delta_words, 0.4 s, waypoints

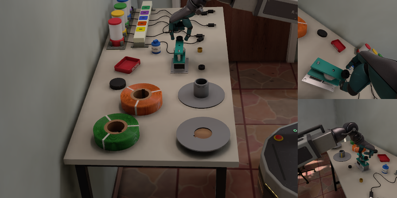R 69 845 1640, 0 100 -2, -96 1 27, 19, tips 15 19 121, 16 74 123, 7 33 79, -8 29 72, -17 30 63. Base. Camera 954, -4 57 82, 100 6 0

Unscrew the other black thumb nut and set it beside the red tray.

R right 2 tipaway 1 cw 53 close 6t500507501i499495500m500502507r499502505l499502508 B500500500
